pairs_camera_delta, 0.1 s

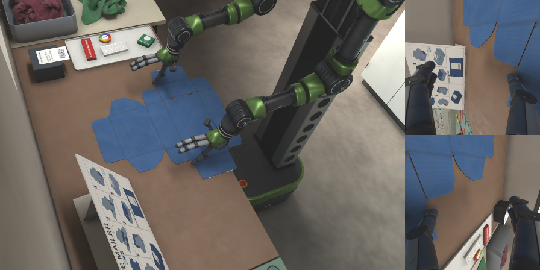R -230 -244 1553, -79 56 23, -45 -28 -85, 126, tips 0 -74 145, 12 74 147, -12 74 147. L -50 70 1354, -86 50 8, 30 38 87, 126, tips 0 74 146, 12 -74 147, -12 -74 147. Base. Camera 1223, 14 -57 -81

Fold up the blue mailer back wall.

R: position x=+2 y=+1 z=+3 rotation rx=+0.2 ry=-0.4 rz=-0.3 thumb thumb_x=+0 thumb_y=-6 thumb_z=-3 index index_x=+0 index_y=+0 index_z=+0 middle middle_x=+0 middle_y=+0 middle_z=+0 | L: position x=+4 y=+0 z=+4 rotation rx=+0.1 ry=-0.1 rz=-0.3 thumb thumb_x=+0 thumb_y=+7 thumb_z=-3 | base forward=+0 left=+0 turn_left=+0.0
